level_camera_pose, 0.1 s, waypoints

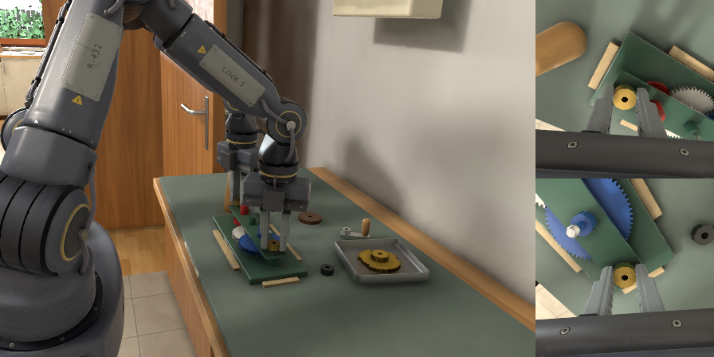R 29 374 752, 0 100 0, 98 0 -18, 22. L -44 374 958, 0 100 0, 70 0 -71, 22. Base. Camera 1330, 2 32 95, 100 -5 0
R507594438500600500598500482022 L489593489500600500570500429022 B500500500

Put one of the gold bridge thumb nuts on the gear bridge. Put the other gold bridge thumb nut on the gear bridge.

R507594438500600500560500420017 L489594490499600500505500400017 B501501500
